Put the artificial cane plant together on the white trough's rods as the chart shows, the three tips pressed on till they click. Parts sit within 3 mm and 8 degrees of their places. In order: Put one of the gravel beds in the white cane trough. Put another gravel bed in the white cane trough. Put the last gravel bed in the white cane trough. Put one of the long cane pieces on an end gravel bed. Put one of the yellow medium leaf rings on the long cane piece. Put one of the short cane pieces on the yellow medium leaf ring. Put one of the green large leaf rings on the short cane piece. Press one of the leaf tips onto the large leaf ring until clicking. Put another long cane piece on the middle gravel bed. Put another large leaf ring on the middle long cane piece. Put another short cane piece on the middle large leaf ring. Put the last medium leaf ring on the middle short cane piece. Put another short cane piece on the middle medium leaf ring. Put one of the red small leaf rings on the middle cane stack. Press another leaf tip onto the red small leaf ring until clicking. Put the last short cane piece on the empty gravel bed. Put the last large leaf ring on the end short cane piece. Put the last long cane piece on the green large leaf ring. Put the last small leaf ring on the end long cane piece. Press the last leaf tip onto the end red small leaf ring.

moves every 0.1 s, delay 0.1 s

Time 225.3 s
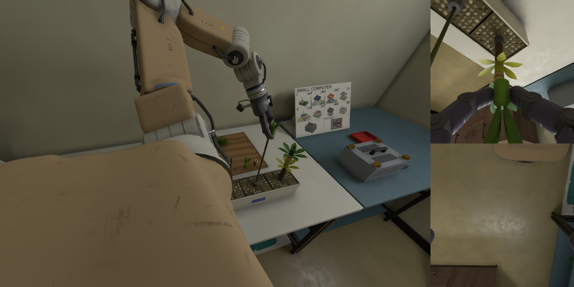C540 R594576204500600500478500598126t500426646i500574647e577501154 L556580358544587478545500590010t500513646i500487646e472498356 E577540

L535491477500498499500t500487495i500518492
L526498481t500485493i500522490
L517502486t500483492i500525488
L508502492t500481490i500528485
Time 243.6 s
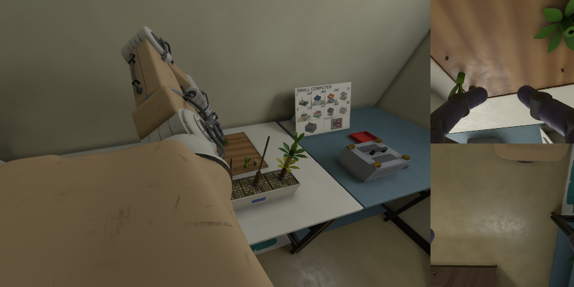C540 R594576204500600500478500598126t500426646i500574647e578501153 L505621413549587507484501599028t500523646i500478647e457522363 E577540

L483514542501474500500
L489518534501476500500
L497520522501480500500
L503518511501486501500
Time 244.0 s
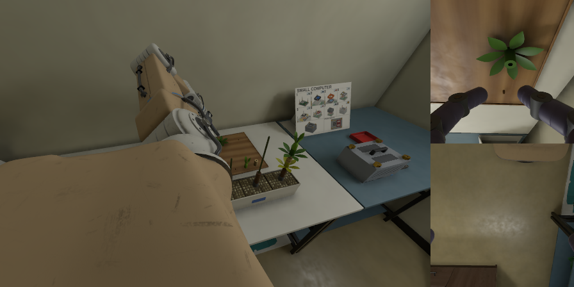C540 R594576204500600500478500598126t500426646i500574647e578501153 L502628426546587521457501590028t500523646i500478647e459531365 E577540

L503510503501492501500
L501503500501497500500
hold
hold
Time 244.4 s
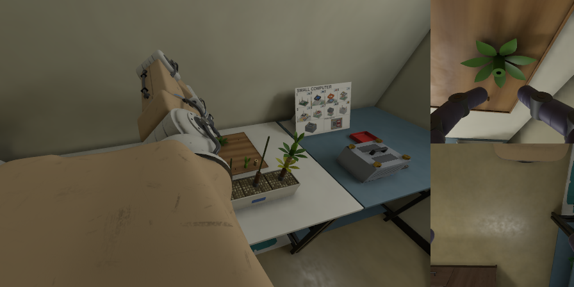C540 R594576204500600500478500598126t500426646i500574647e578501153 L502631427544587524451500587028t500523646i500478647e460532366 E577540

L500498498
hold
L502502499
L505509501
L508516502
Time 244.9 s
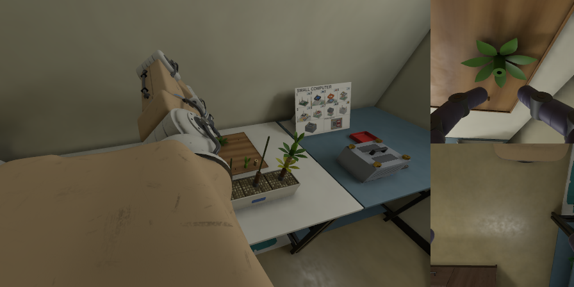C540 R594576204500600500478500598126t500426646i500574647e578501153 L503632427544587524451500587028t500523646i500478647e462534367 E577540

L510522502
L510522502t500498500i500505499
L507519502t500495499i500510497
L504513501t500498500i500504499
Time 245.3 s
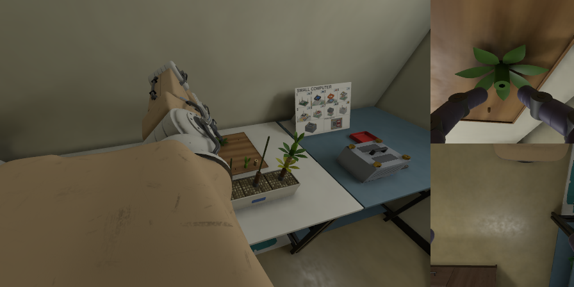C541 R594576204500600500478500598126t500426646i500574647e577501153 L507641428544587524451500587025t500522646i500480647e468542369 E577540

L502508499i500497500
L500503499i500495501
hold
Lt500501500
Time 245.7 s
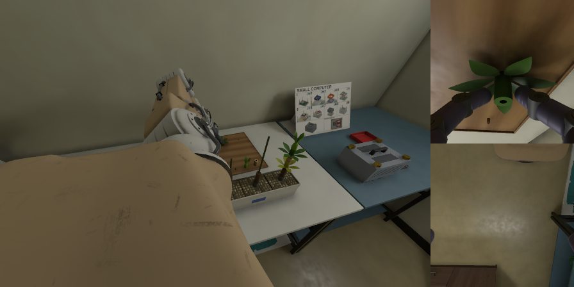C540 R594576204500600500478500598126t500426646i500574647e577501153 L508645429544587524451500587023t500520646i500481646e470544369 E577540

hold
Lt500496500i500504500
hold
hold
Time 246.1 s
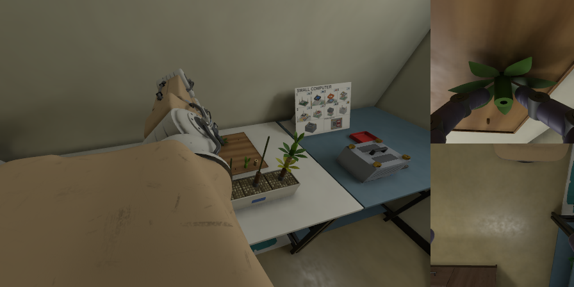C540 R594576204500600500478500598126t500426646i500574647e577501153 L508645429543587524451500587018t500518646i500483646e470544369 E577540

Lt500496500i500504500
Lt500496500i500504500
Lt500501500i500499500
Lt500496498i500508497
